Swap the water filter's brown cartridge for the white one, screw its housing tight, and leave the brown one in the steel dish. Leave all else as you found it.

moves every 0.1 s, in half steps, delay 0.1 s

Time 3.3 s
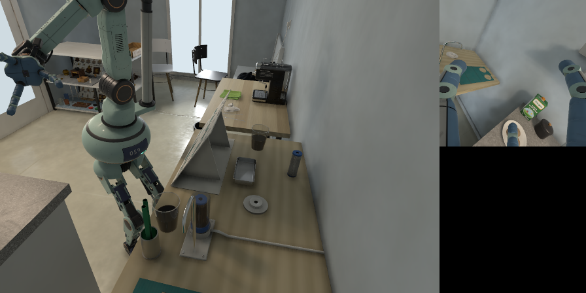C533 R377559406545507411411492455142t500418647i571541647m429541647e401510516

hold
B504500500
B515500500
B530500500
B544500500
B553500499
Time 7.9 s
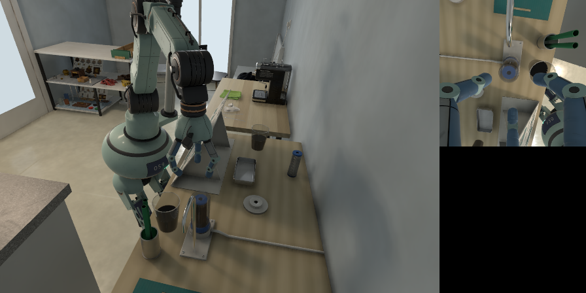C533 R495600379502600496418504557070t500456646i537521647m463521647e453522458

R506510500510506502500
R500506500503502501500
R500502500
hold
R500500500
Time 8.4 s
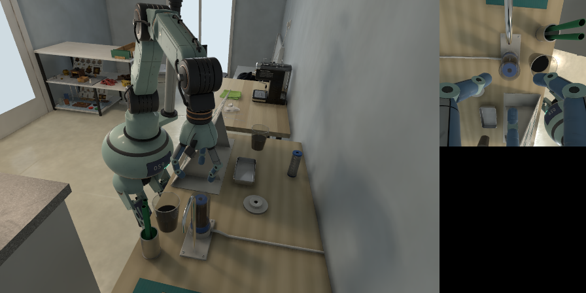C533 R495601380500600500420500560070t500456646i537521647m463521647e454524456

hold
R500506500500496500500
R503516501500490500500
R505532502500480500500
R506544504500474500500
R508550503500470500500
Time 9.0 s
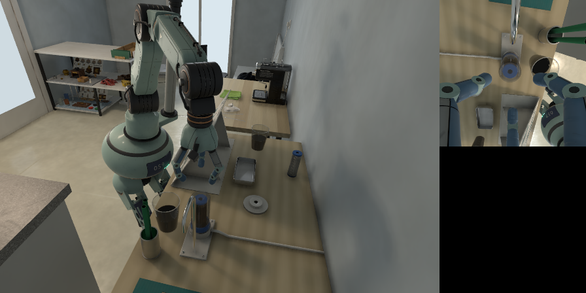C533 R496607380500600500414500551070t500456646i537521647m463521647e455525455

R507550501500468500500
R504552500500470500500
R503554501502470499500t500504500i498499500m502499500
R501550502502472499500t500506499i492495498m508495498
R500544500500476500500t500504500i496498500m504498500
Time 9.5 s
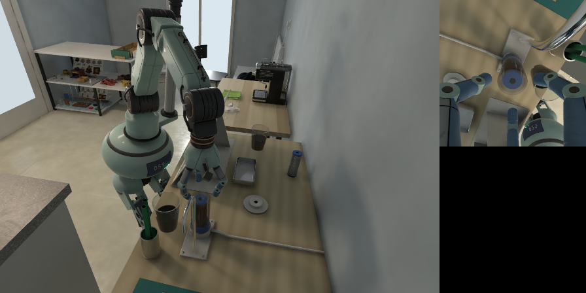C533 R497621380500600500403500524067t500458646i536521647m464521647e458528452

R500534500499482498500t500511500i491495500m510495500
R500522500499488498500t500510499i489494498m511494498
R500510500500494500500t500503500i501500500m503498500
R500506500500496500500t500508497i489493496m512493496
Rt500520493i474484489m526486489
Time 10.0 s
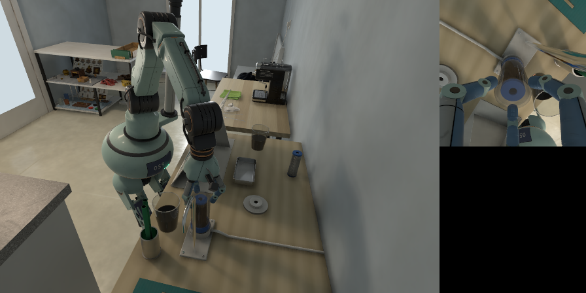C533 R497627381500600500401500511053t500466646i530518646m470517646e458529450

Rt500531486i462478478m537479478
Ri464478478
Rm536480479
R502502499500498500500t500529487
R501502497500490500500
R499502498500478500500
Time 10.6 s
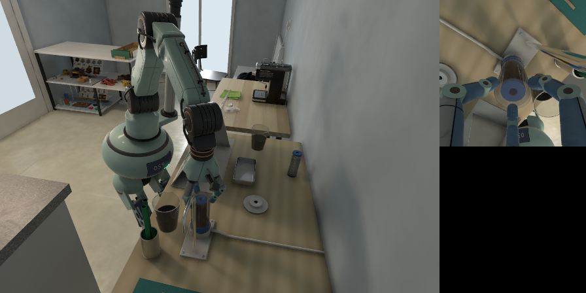C533 R497627381500600500400500507049t500468645i528518645m471515645e458529450

R500502500500458500500i466476479m537482479
R502502499500438500500
R500502500500416500500i469474480m540485479
R500502500501400502500
R502502499501392502500
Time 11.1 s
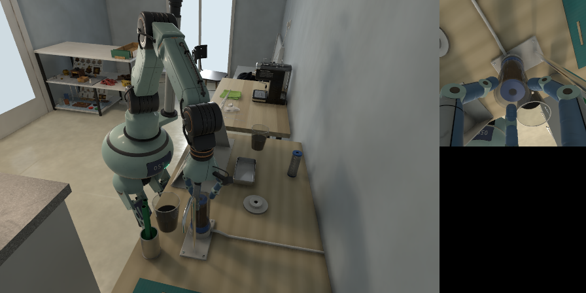C533 R497627381500600500416500445049t500467645i528517645m471516646e458529450

R501502497500390500500
R501502497502390499500
R501502497503390501500
R501502497501390502500
R502502499500390500500
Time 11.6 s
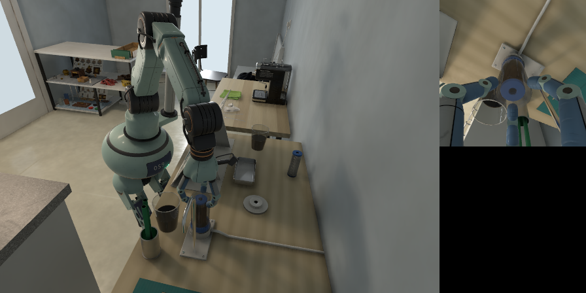C533 R497627381500600500505500400049t500467646i529517646m472516646e458529451

R502502499502392499500
R502502499503392501500
R502502499501394502500
R502502499501390502500i465477479
R502502499501390502500
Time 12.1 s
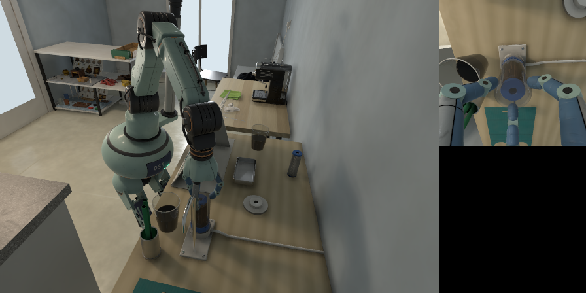C533 R497627380500600500587500451049t500467646i529516646m472516645e458529451

R502502499501390502500
R502502499501390502500
R502502499501390502500
R502502499501392502500
R500502500501390502500
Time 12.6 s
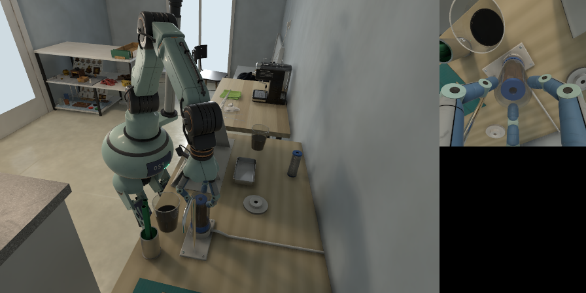C533 R497627380500600500586500550049t500467646i529516646m473517645e458529450

R500502500501390502500
R500502500501394502500
R500502500500402500500
R500502500500414500500t500523491i472482486m528486486
R500502500500448500500t500508498i490493497m510495497
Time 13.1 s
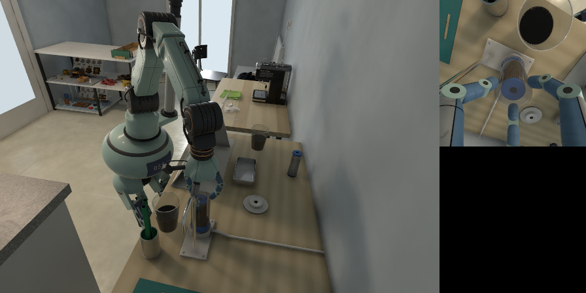C533 R497627380500600500510500600049t500467646i530516646m473517645e458529450

R500502500500480500500t500499500i501500500m499500500
Rt500497500i502501500m498501500
Rt500496500i503502500m497502500
Rt500497500
Ri502501500
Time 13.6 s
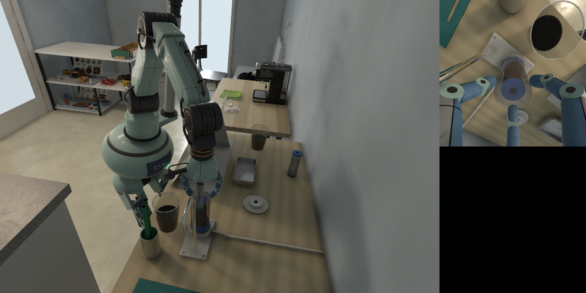C533 R497627380500600500501500600058t500463646i533519646m469519646e458529450

R500500500498506501500t500499500m497501500
R498500501498534501500t500498501i501501501
R498500501500566500500m497501501
R497500499500586500500
R499500498500596500500t500499500
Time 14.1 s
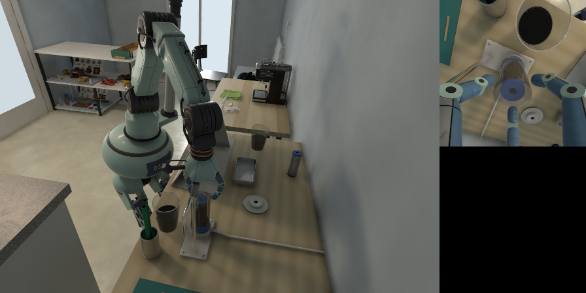C533 R497627380500600500543500590063t500460647i535520647m466520647e458529451

R500500500500600500500
R500500500499600498500
R500500500497600499500
R500500500500602500500
R500500500500600500500
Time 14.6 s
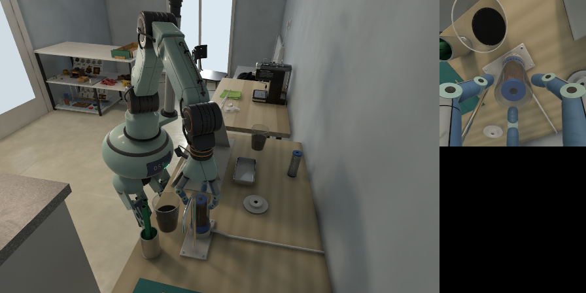C533 R497627381500600500599500517064t500460647i535520647m465520647e458529451

R500500500500600500500
R500500500500600500500
R500500500500602500500
R500500500497602499500
R500500500497600499500
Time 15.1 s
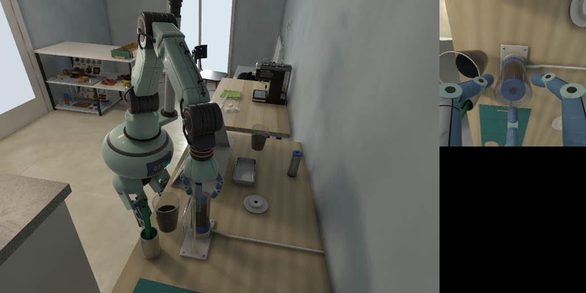C533 R497627380500600500570500429064t500460647i535520647m465520647e458529451

R500500500500600500500
R500500500500602500500
R500500500499600498500
R500500500497602499500
R500500500498602501500
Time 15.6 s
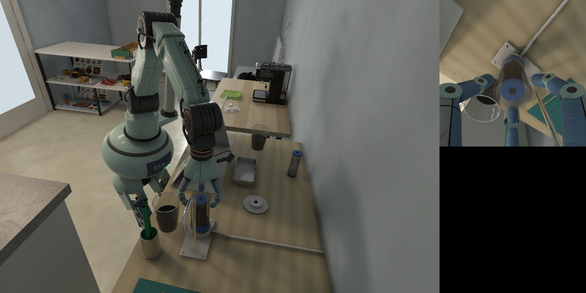C533 R497627380500600500482500402064t500460647i535520647m465520647e458528451

R500500500500600500500
R500500500499600498500
R500500500499600498500
R500500500500600500500
R500500500498598501500t500505500i495497500m504497500
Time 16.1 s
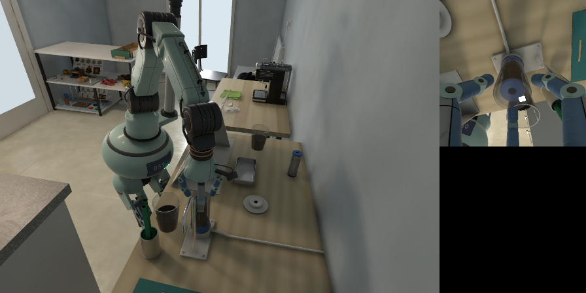C533 R497627380500600500409500458064t500460647i535520647m465520647e458529450

R500500500498592501500
R500500500500578500500t500505500i495497500m505497500
R500500500500546500500t500502500i499500500m502499500
Rt500508498i490495497m509495497
Rt500517494i479488491m520487491
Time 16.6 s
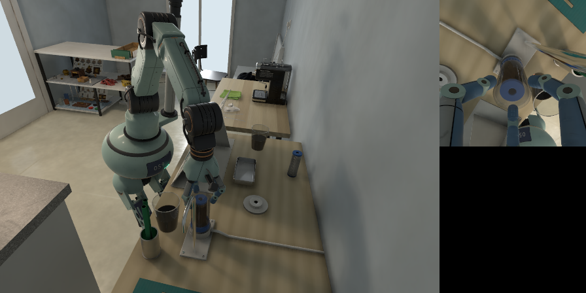C533 R497627380500600500401500513053t500465647i530517647m470518647e458529450

R500500500500492500500t500523491i471484486m528483486
R500498500500462500500t500521492i474486487m525484488
R500498500500428500500t500519493i476486489m524485489
R500498500500408500500i478486490m523486490
R500498500500396500500t500518494i478487490
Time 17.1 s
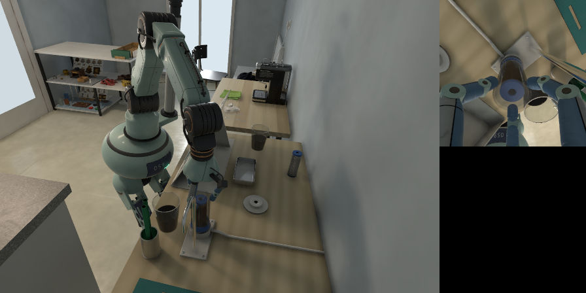C533 R497627380500600500406500466050t500466646i527516646m471517646e458529451

R500498500502392499500i479487490
R498498501503390501500
R498498501501390502500
R498498501500390500500t500518494i479488491m522487491
R498498501502392499500
